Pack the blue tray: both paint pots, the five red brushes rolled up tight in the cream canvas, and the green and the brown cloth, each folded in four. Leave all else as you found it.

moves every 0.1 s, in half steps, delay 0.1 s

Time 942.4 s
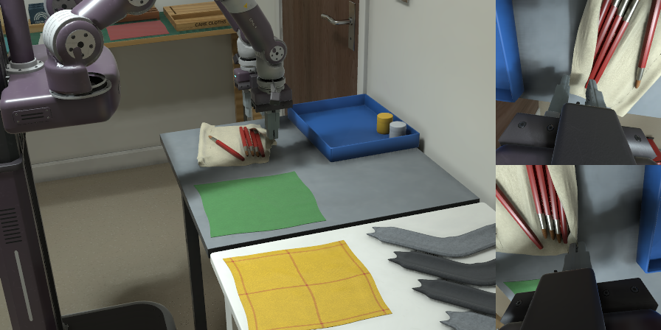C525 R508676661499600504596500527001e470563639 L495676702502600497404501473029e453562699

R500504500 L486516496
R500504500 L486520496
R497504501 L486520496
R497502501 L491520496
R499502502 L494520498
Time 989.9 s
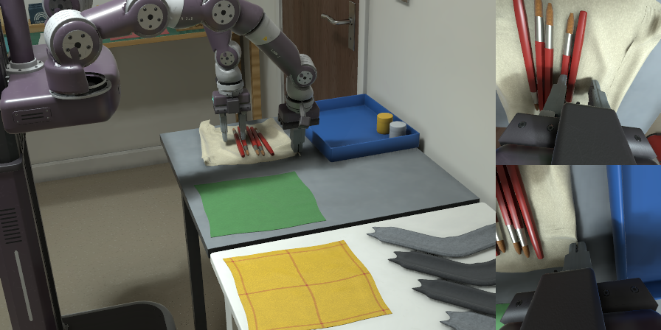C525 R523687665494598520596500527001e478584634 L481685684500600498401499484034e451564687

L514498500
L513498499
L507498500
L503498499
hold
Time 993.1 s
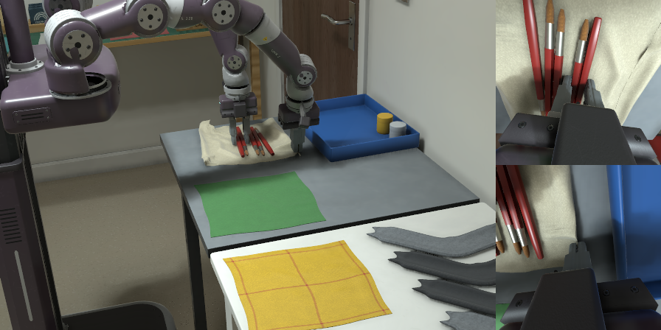C525 R523687665494598520596500527001e478584634 L485688684500600498401499484024e453568687

hold
hold
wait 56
L500496500
L500492500
L498488499
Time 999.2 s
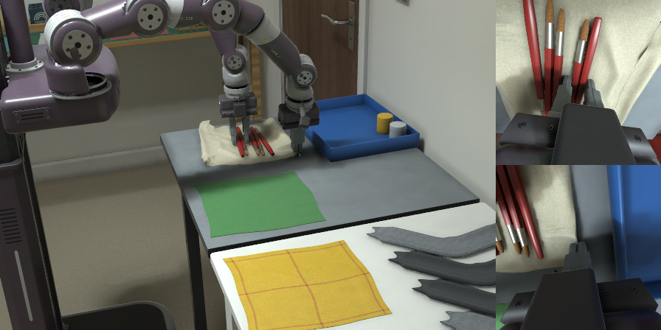C525 R523687665494598520596500527001e478584634 L485687684500600498401499484024e453568687

L497486501
L500484500501500498500
L502482501
L503484499
L507488500
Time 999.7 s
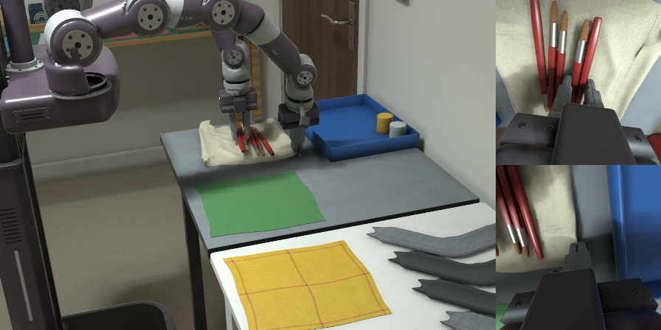C525 R523687665494598520596500527001e478584634 L485684684500600499401500484024e452565687

L513494499
L514496500
L517498499
L517498499
L517498499
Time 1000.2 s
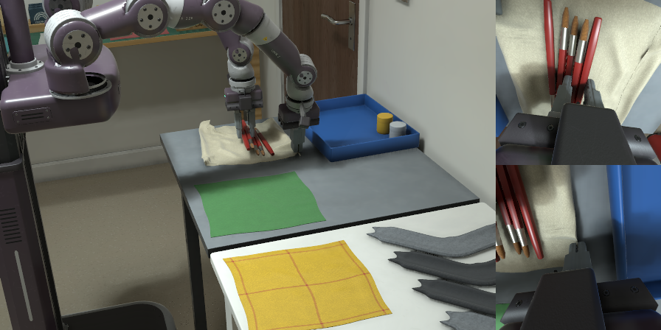C525 R523687665494598520596500527001e478584634 L490683684500600499401500484024e453566687

L517498499
L517498499
L517498499
L516500501
L514498500
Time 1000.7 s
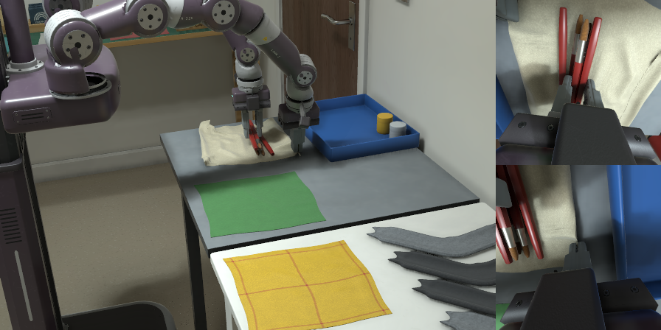C525 R523687665494598520596500527001e478584634 L495683684500600499401500484024e454569687

L510498499
L504498501
hold
L500498500
hold
L498498499
hold
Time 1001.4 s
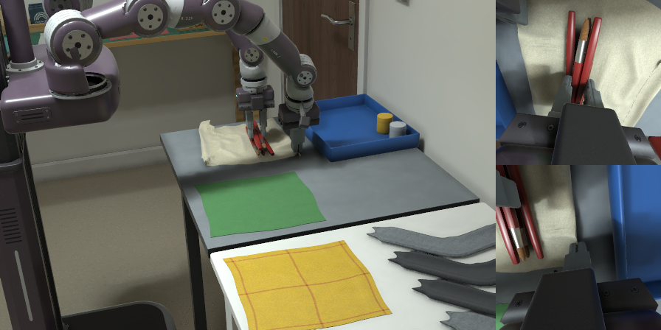C525 R523687665494598520596500527001e478584634 L496683684500600499401500484024e455570687

hold
hold
hold
hold
hold
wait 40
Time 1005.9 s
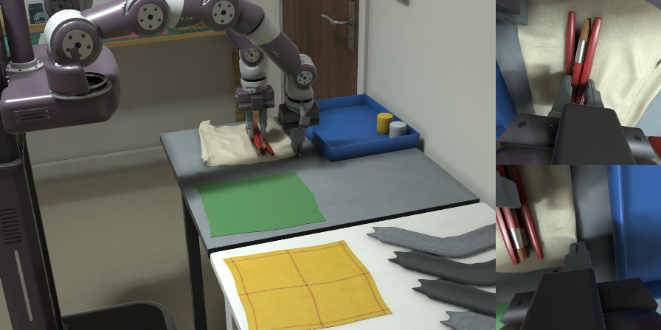C525 R523687665494598520596500527001e478584634 L496683684500600499401500484023e455570687

hold
hold
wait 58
L498500499500498500500
L498502499498496499500
L499502497498494499500
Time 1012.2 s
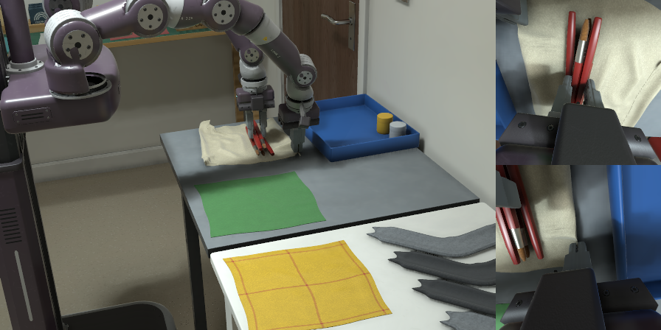C525 R523687665494598520596500527001e478584634 L497684684500600498402500483023e455570687

L498502499
L498502499500496500500
hold
hold
hold
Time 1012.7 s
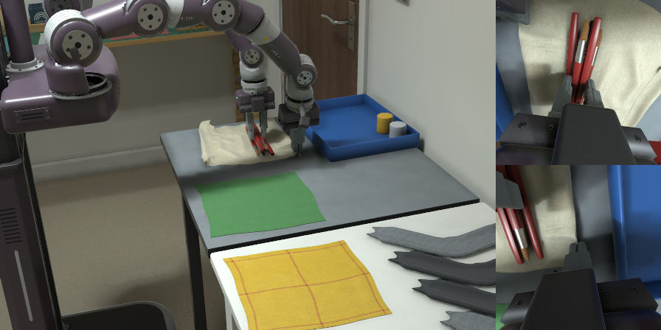C525 R523687665494598520596500527001e478584634 L497685684501600498402500480023e455571687

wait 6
L498500499
hold
L497500501
L497500501
hold
L498500499
hold
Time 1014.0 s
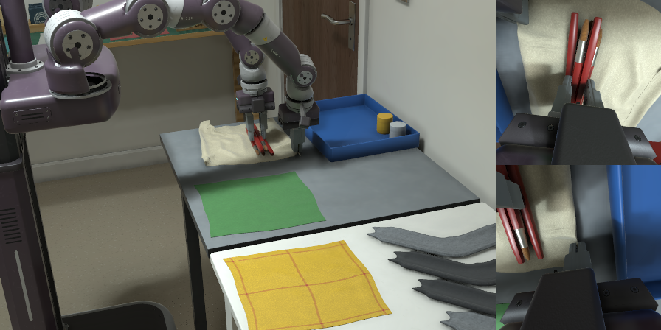C525 R523687665494598520596500527001e478584634 L497685684501600498402500480023e455571687

L497500501
hold
L497498501
hold
hold
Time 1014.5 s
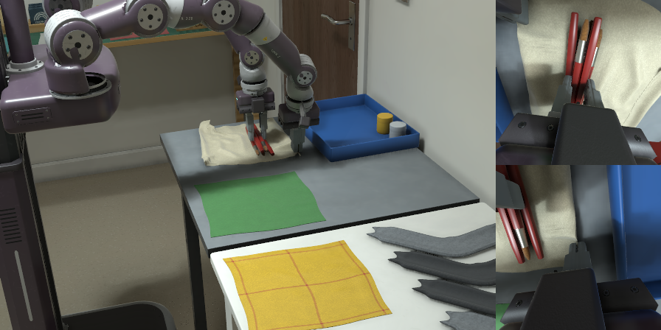C525 R523687665494598520596500527001e478584634 L497685684501600498402500480023e455571687

hold
hold
hold
hold
hold
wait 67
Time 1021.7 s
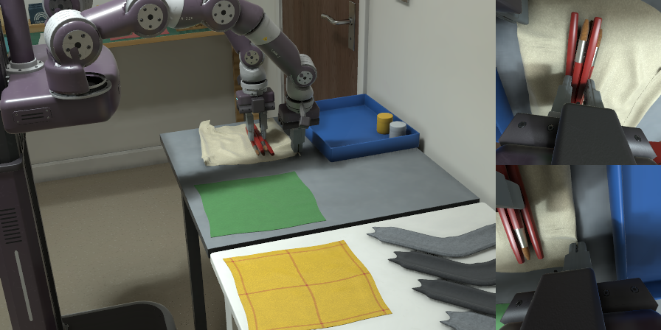C525 R523687665494598520596500527001e478584634 L497685684501600498402500480023e455571687

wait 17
L498498499500500500510
hold
hold
hold
hold
L497498501500500500490
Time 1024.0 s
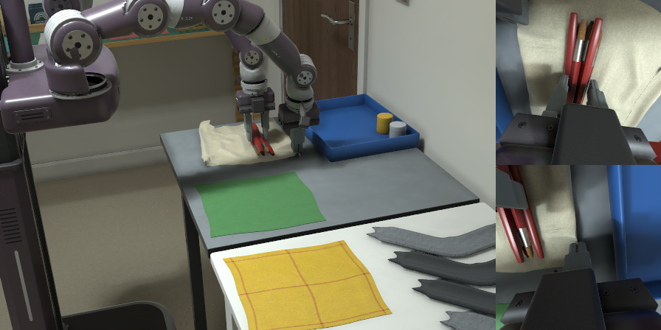C525 R523687665494598520596500527001e478584634 L497685684501600498402500480033e455571687

hold
hold
L498498499500500500504
hold
L497498501500500500508
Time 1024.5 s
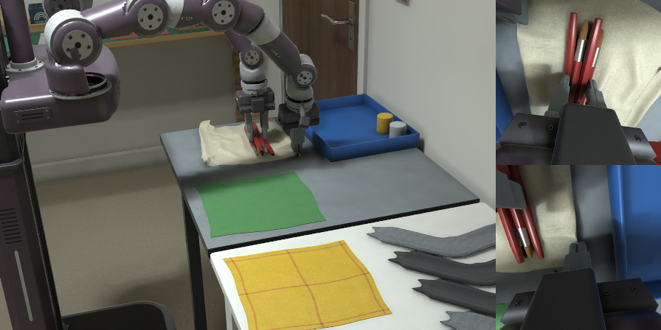C525 R523687665494598520596500527001e478584634 L497685684500600498402500480029e455571687

hold
L499498502500500500510
hold
L498500499500500500506
hold
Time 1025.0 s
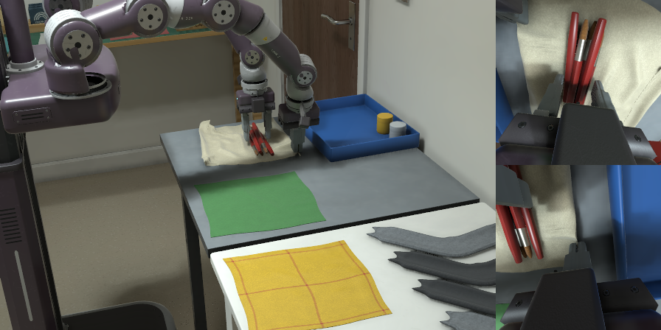C525 R523687665494598520596500527001e478584634 L497685684500600498402500480053e455571687

L498498499
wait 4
L497500501
L497502501
L498504499
L498506499501498498500
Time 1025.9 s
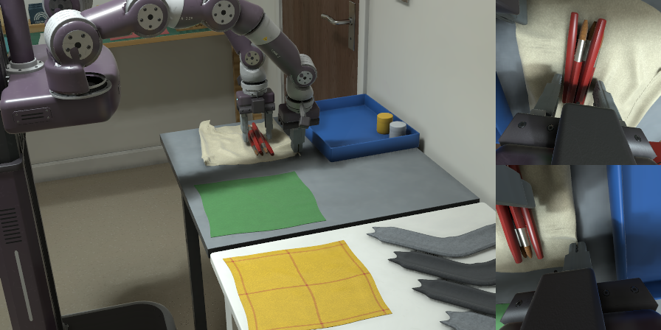C525 R523687665494598520596500527001e478584634 L497686684500600498402500480053e455572687

L498508499
L498508499
L498504499
L498502499
hold
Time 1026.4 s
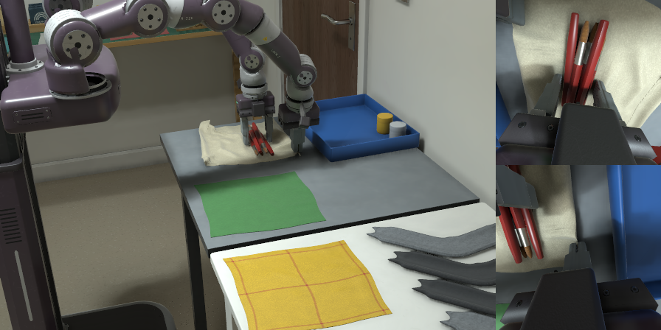C525 R523687665494598520596500527001e478584634 L497688683501600499402500479053e455573687

hold
L498498499498498499496
hold
L499498502500500500500
hold
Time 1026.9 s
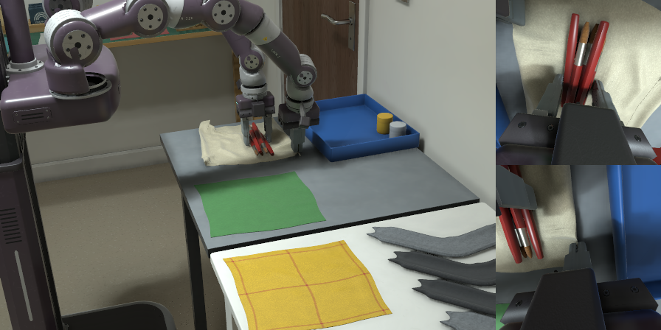C525 R523687665494598520596500527001e478584634 L497688683501600498402500478049e455573687

hold
L498498499500500500494
hold
hold
hold
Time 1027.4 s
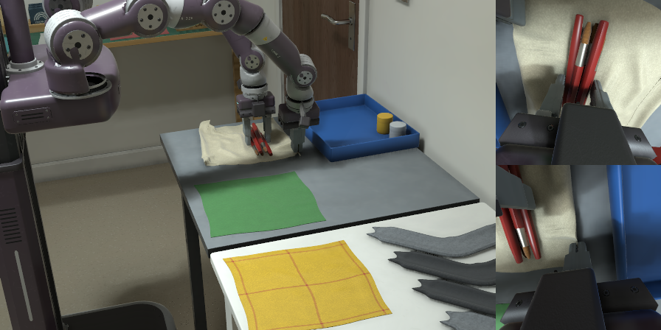C525 R523687665494598520596500527001e478584634 L497688683501600498402500479044e455574687

hold
L497498501500500500494
hold
L497498501500500500497
hold
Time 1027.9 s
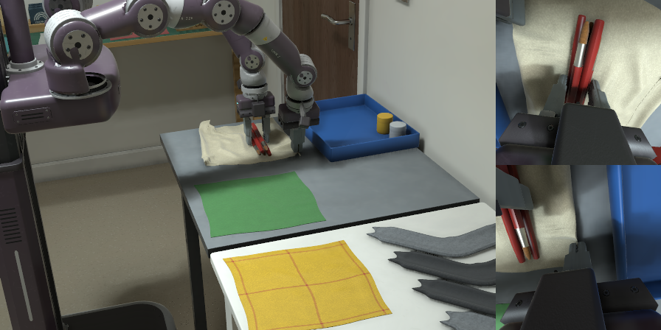C525 R523687665494598520596500527001e478584634 L497688683501600498402500479036e455573687

L498498499500500500496
hold
L498498499500500500493
hold
hold
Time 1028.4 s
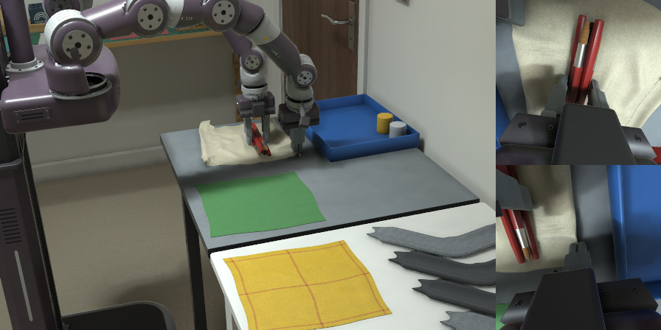C525 R523687665494598520596500527001e478584634 L497688683500600498402500479035e455574687

hold
L499498502501500498504
hold
L497498501
hold
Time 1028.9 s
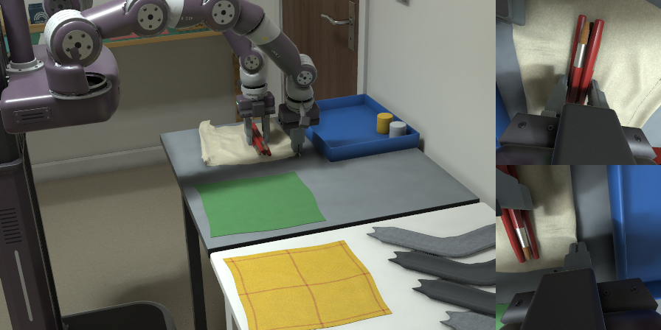C525 R523687665494598520596500527001e478584634 L497688683501600499402501478035e455573687

hold
hold
hold
hold
hold
hold
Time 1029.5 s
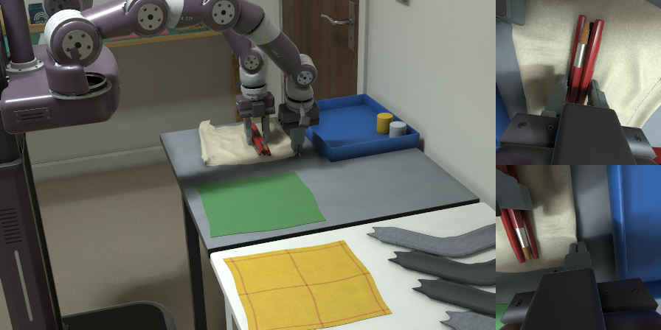C525 R523687665494598520596500527001e478584634 L497688683501600499402501479035e455573687

hold
hold
hold
hold
hold
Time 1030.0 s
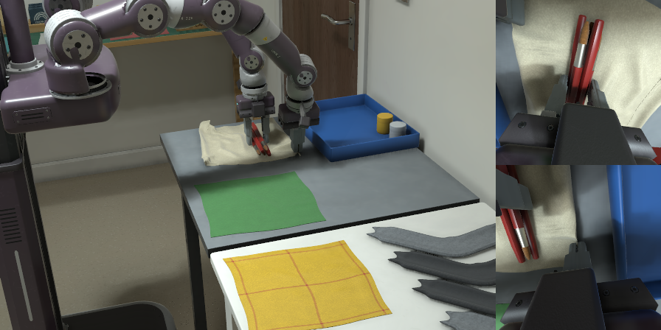C525 R523687665494598520596500527001e478584634 L497688683501600499402501479035e455573687

hold
hold
hold
hold
hold
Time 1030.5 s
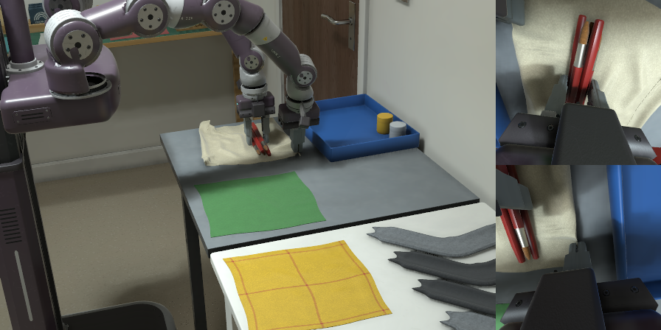C525 R523687665494598520596500527001e478584634 L497688683501600499402501479035e455573687

hold
hold
hold
hold
hold
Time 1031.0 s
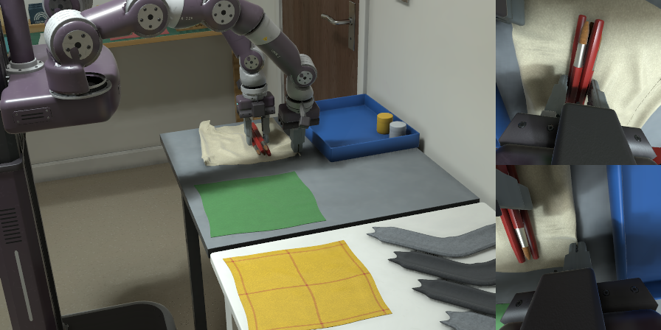C525 R523687665494598520596500527001e478584634 L497688683501600499402501479035e455573687

hold
hold
hold
hold
hold
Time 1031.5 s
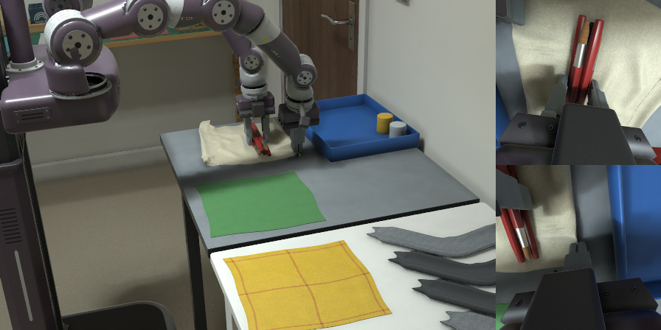C525 R523687665494598520596500527001e478584634 L497688683501600499402501479035e455573687

hold
hold
hold
hold
hold
